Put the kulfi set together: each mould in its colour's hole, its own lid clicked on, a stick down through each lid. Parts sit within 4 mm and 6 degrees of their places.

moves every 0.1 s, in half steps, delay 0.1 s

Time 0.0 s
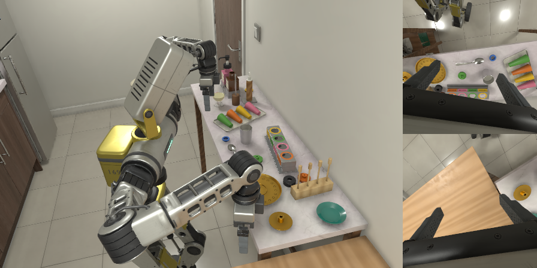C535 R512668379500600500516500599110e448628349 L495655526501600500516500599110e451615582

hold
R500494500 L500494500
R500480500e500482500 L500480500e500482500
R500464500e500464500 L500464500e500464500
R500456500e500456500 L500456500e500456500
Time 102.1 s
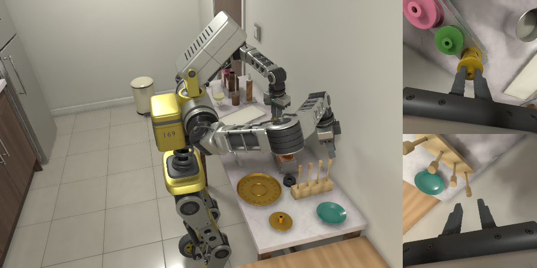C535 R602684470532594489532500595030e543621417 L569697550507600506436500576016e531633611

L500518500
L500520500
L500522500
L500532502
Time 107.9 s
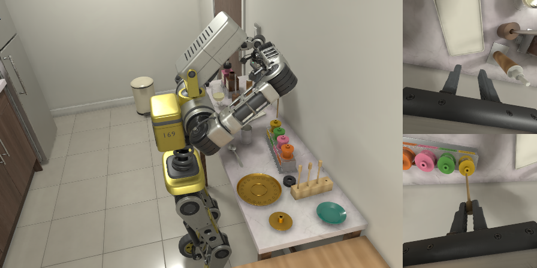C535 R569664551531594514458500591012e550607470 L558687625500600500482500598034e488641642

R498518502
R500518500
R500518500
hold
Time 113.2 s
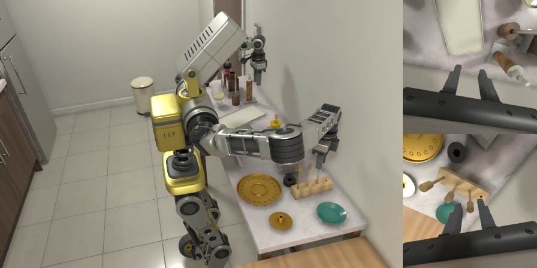C535 R591695468500600500555500583030e544628414 L558687625500600500482500598034e488641641

hold
R500498500500500500470
hold
hold
hold
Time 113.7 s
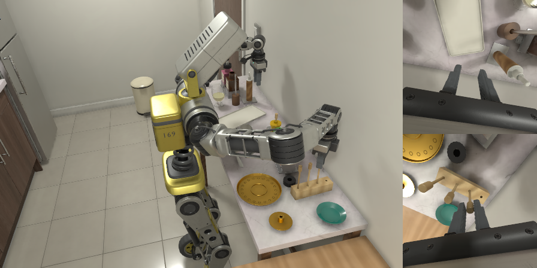C535 R591695467500600500555500583012e544628414 L558687625500600500482500598034e488641641

R500496500
R500478500
R500454500
R499426504500496500500e489470504
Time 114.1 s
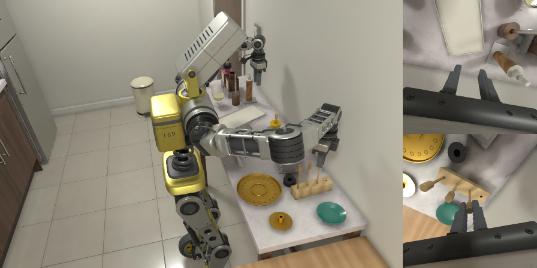C535 R591693467500600500555500583012e544627414 L558687625500600500482500598034e488641641

R496406510500490500500e490460510
R488406532500480500500e498460522
R480418557500474500500e506462536
R474438581500470500500e514464549
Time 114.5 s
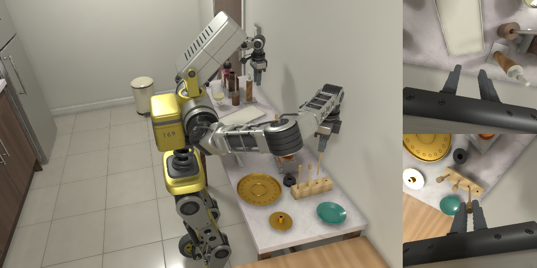C535 R590675470500600500549499587012e542620416 L558686625500600500482500598034e488641642

R469458594500470500500
R466474602500470500500
R463486605500470502500
R463492605500470500500e522480573
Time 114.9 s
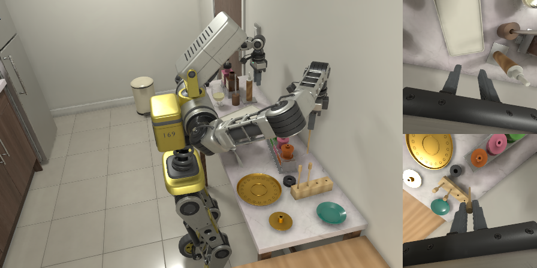C535 R584665490500600500528500596012e546613428 L558687625500600500482500598034e488641641

R465496606502470500500e519482576
R465498606502470500500e518486580
R463500605500470500500e516492584
R466500604500470500500e511496585
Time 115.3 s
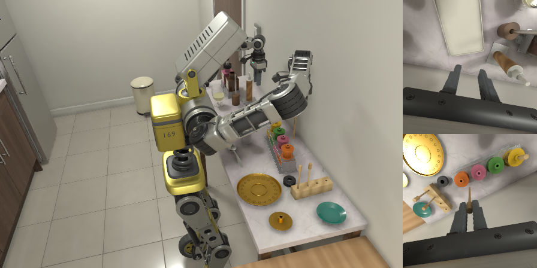C535 R576664512500600500506500600012e551609445 L558686625500600500482500598034e488641641

R467500596502472500500e506500582
R475500573502478500500
R484500548500486500500
R492500523500494500500
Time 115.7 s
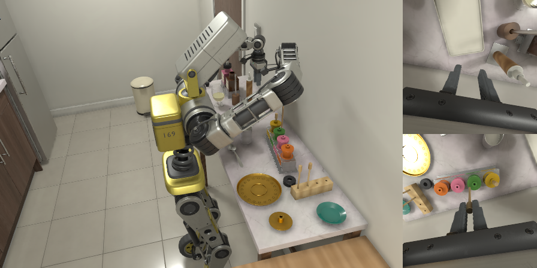C535 R569664532500600500486500599012e552609462 L558687625500600500482500598034e488641642

R499500508
hold
hold
R500510498
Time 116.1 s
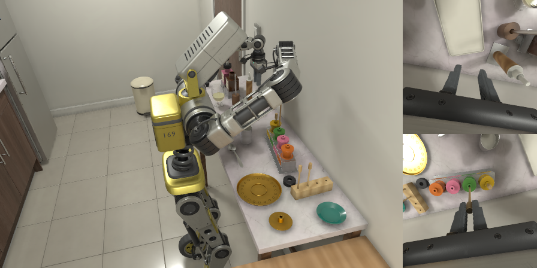C535 R568664535500600500483500599012e552609465 L558687625500600500482500598034e488641641

R501518496
R501520496
R500516498
R500516500
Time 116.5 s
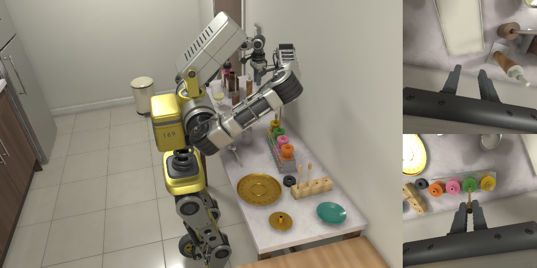C535 R568666535500600500483500599012e553611464 L558687625500600500482500598034e488641641

R500516502
R500512500
hold
hold
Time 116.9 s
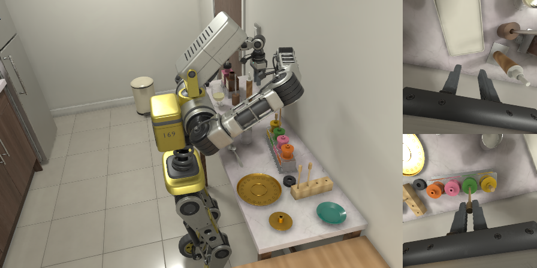C535 R568670535500600500483500599012e554612464 L558687625500600500482500598034e488641641

hold
R502520500
R502544500
R502566500e512520500
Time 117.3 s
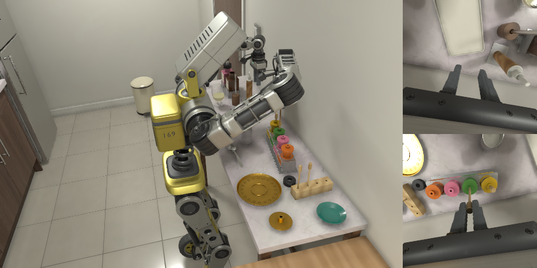C535 R568673535500600500483500599012e554612464 L558687625500600500482500598034e488641641

R502578500e514524502
R500576500
R502566500
R502548500
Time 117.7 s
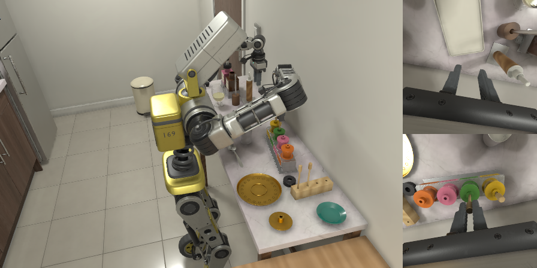C535 R569688535500600500483500599012e557618465 L558687625500600500482500598034e488641642

R500530500500500498518
R500514500
hold
hold
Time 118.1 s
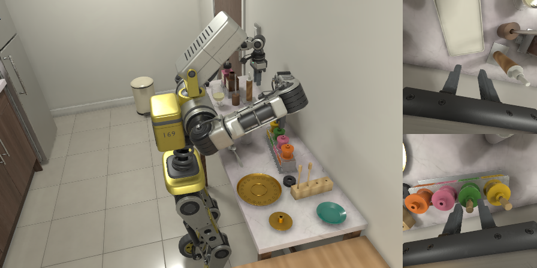C535 R569694535500600500483500599030e559621466 L558687625500600500482500598034e488641642

R500496500
R500480500
R500460498
R502448488502506500500
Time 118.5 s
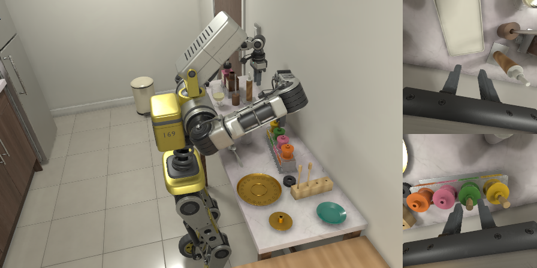C535 R569691535501600500483500599030e558621466 L558687625500600500482500598034e488641642

R505446472502514500500
R510458445500522500500e485472449
R514474421500526502500e484478430
R517488405500528502500
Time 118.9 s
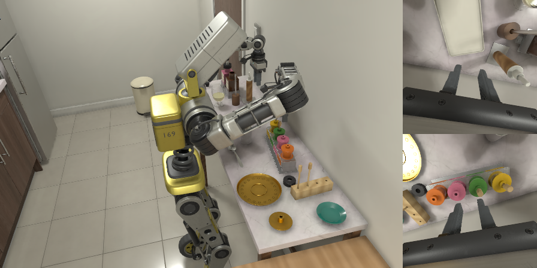C535 R570681527501600500495500600030e556615458 L558687625500600500482500598034e488641642

R517496401500530500500
R518504400498530500500
R520506400498530502500e476506417
R520508398500530500500e469508420
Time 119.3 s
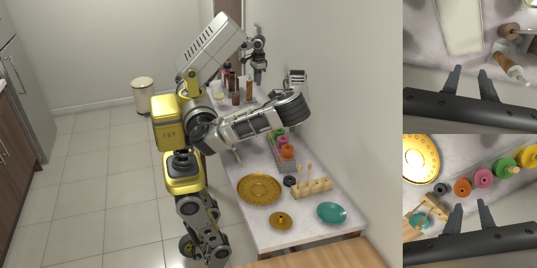C535 R574681505500600500517500599030e552615439 L558687625500600500482500598034e488641641

R518508400500530500500e467512421
R518508400500530500500e466518427
R520508400498530500500e463520431
R519508404498528500500e462522437
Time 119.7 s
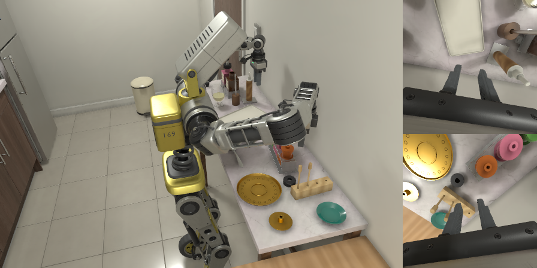C535 R578682483500600501539499592030e545617422 L558687625500600500482500598034e488641642

R515506411500526502500
R512504433500520500500
R508504455498514500500
R503502480
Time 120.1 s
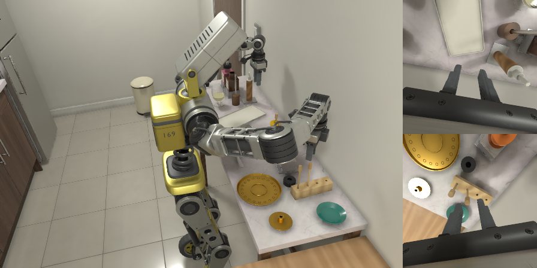C535 R581684467500600501554499584030e538622410 L558687625500600500482500598034e488641642

R503500494
hold
hold
R500516500
R500534500
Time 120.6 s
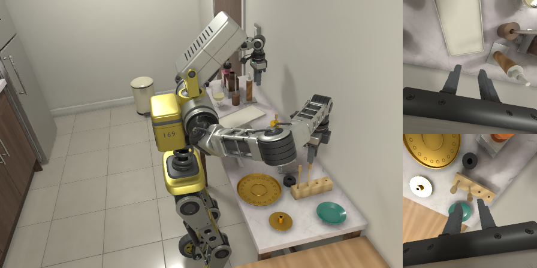C535 R582684465500600500555500583030e537623409 L558687625500600500482500598034e488641642

R500544500
R500542500e507528493
R500534500e507524495
R500524500
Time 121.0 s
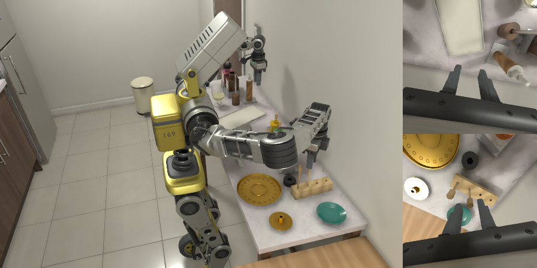C535 R582692465500600500555500583030e538627408 L558687625500600500482500598034e488641642

hold
hold
R500500500
R500500500500500500470
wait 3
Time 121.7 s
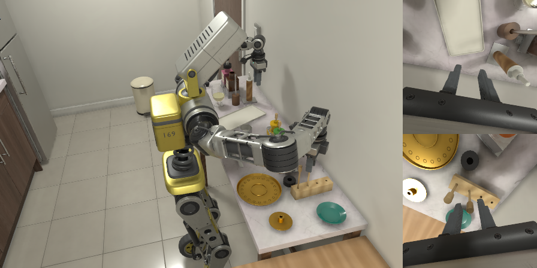C535 R582695465500600500555500583030e539629408 L558687625500600500482500598034e488641642

hold
hold
hold
hold
R500488500
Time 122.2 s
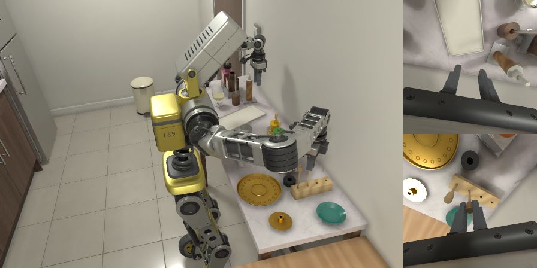C535 R582695465500600500555500583012e539629408 L558687625500600500482500598034e488641642

R500466500
R500440500500498500500
R499414504500492500500
R496406513500484500500
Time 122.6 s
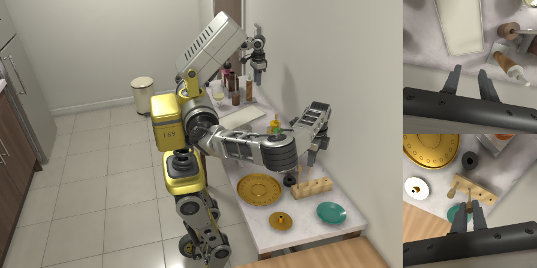C535 R582688465500600500555500584012e538627408 L558687625500600500482500598034e488641642

R493412531500476500500e502460525
R489430553500470500500e512456539
R485446575500466500500
R480462592500464500500
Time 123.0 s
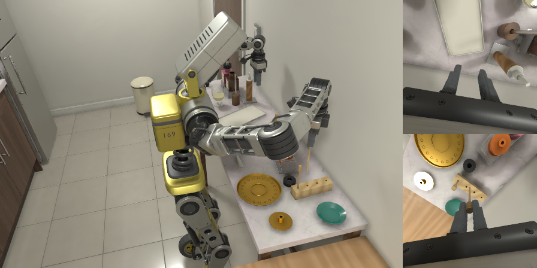C535 R580670471500600500540500591012e538619413 L558687625500600500482500598034e488641641

R478476602500464500500
R477488608500464500500e533472577
R475496609500464500500e532476583
R475498609502464500500e530484584
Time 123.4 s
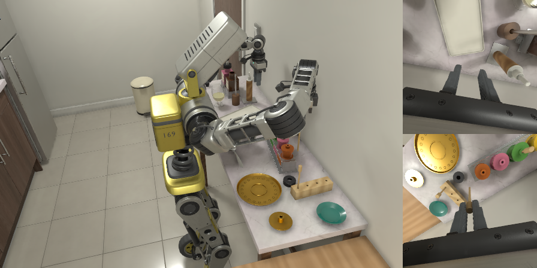C535 R576664493500600500514500599012e545612427 L558687625500600500482500598034e488641641

R477500606502464500500e526490584
R481500588502470500500e519494574
R487500565500478500500e513496555
R491500537500486500500
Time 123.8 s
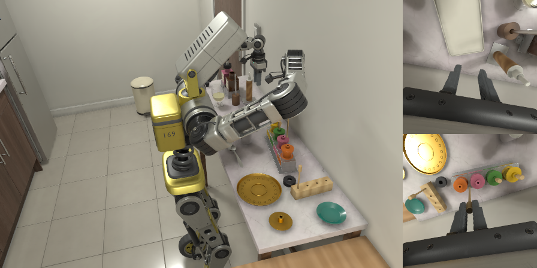C535 R571664515500600500489500599012e551610445 L558687625500600500482500598034e488641641

hold
hold
L500500500
R500500500
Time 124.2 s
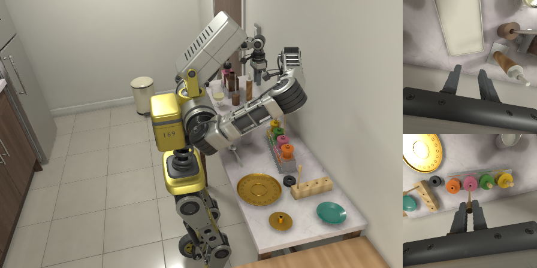C535 R569664519500600500483500598012e552609449 L558687625500600500482500598034e488641642

R500506502
R497514504
R497518504
R498518502
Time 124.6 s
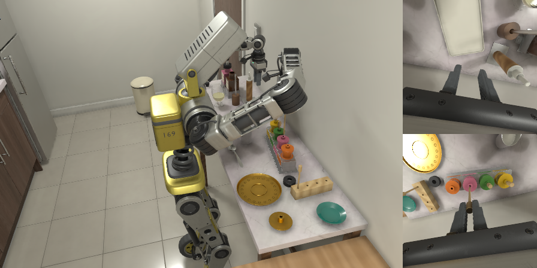C535 R569665520500600500483500599012e552610450 L558687625500600500482500598034e488641642

R500518500
R500518500
R500514500
hold
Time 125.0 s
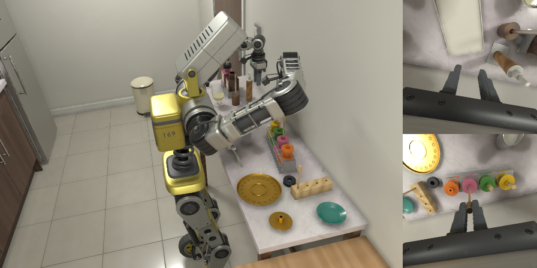C535 R569669520500600500483500599012e553611450 L558687625500600500482500598034e488641642

hold
hold
R500520500
R502544500
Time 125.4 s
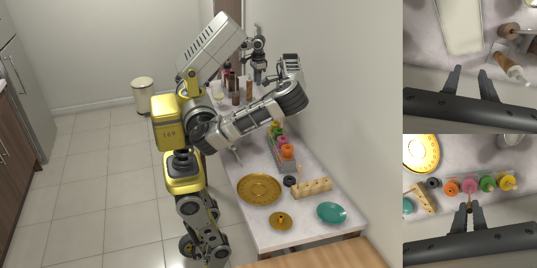C535 R569670520500600500483500599012e553612450 L558687625500600500482500598034e488641642

R502566500e512522500
R502578498e514526502
R502578500e514528502
R502566500
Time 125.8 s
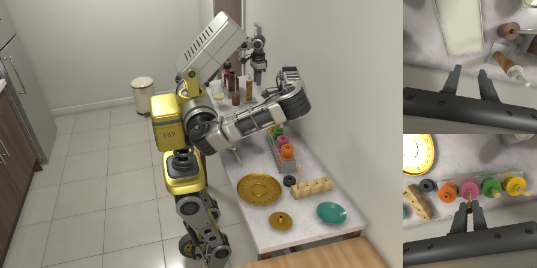C535 R569687520500600500483500599012e556618450 L558687625500600500482500598034e488641642

R500546500
R500528500500500500518
R500514500
hold
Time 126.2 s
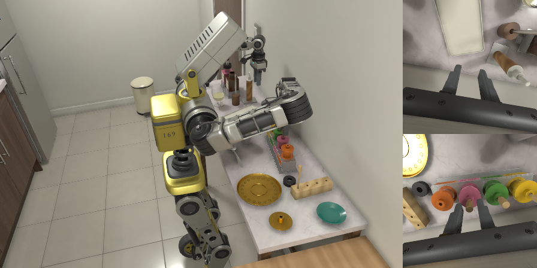C535 R570694520500600500483500599030e558621451 L558687625500600500482500598034e488641641

hold
R500496500
R500480500
R500462498
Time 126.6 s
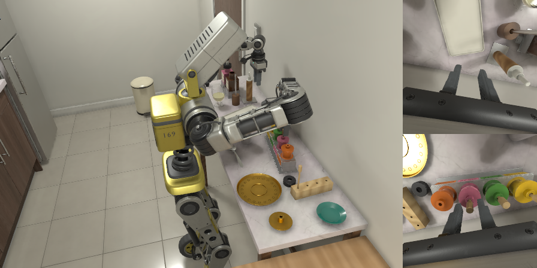C535 R570693520500600500483500599030e558621451 L558687625500600500482500598034e488641641

R500450490500508500500
R501448474500516500500
R503458448500524500500e476474449
R503474423500530500500
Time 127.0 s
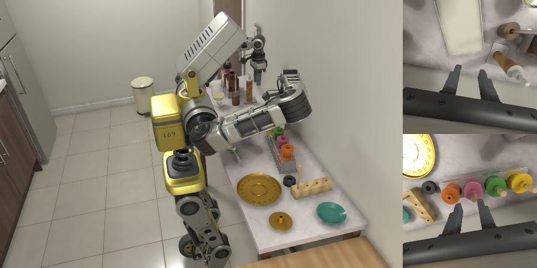C535 R570683516500600500491500600030e556617447 L558687625500600500482500598034e488641641

R504488409500534500500
R503498403500536500500
R503504403500536500500
R503508401500536500500e457514419
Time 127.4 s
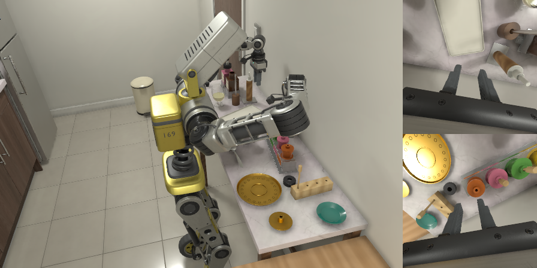C535 R571681496500600500516499599030e549616430 L558687625500600500482500598034e488641641

R505510401500536500500e454516425
R505510403500534502500
R504508407498532502500
R503508413498532500500
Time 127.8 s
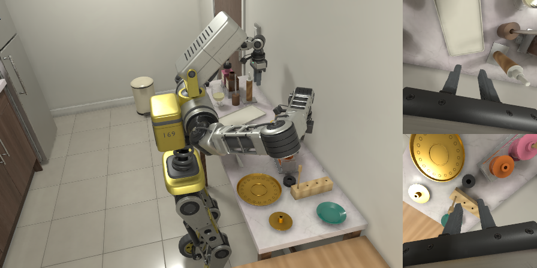C535 R572683475500600501541499591030e539620413 L558687625500600500482500598034e488641642

R503506434498524500500
R502504456500516500500
R501502480
hold
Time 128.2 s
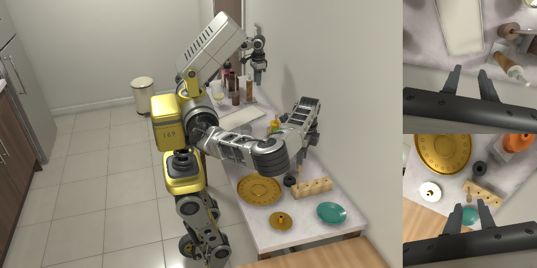C535 R572684463500600501556499583030e532627403 L558687625500600500482500598034e488641642

hold
hold
hold
R500516500
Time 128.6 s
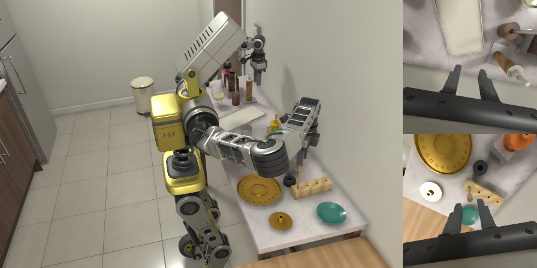C535 R572684463500600500555499583030e531627402 L558687625500600500482500598034e488641642

R500532500
R498542500
R500544500
R500536500
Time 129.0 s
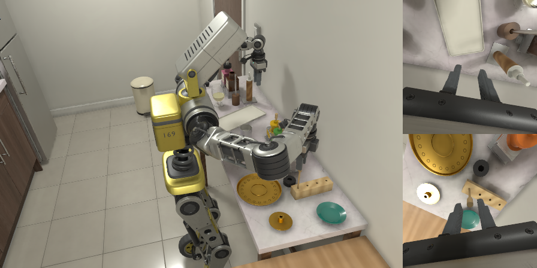C535 R572691463500600500555500583030e532629402 L558687625500600500482500598034e488641642

R500522500
R500510500
hold
hold
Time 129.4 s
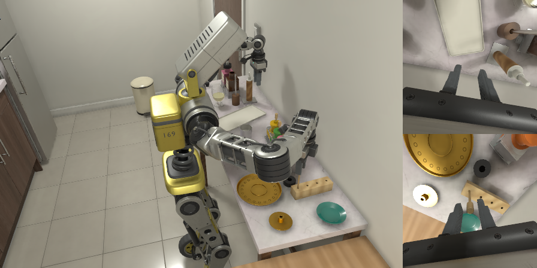C535 R572695463500600500555500583030e533631402 L558687625500600500482500598034e488641642

R500500500500500500470
hold
hold
hold
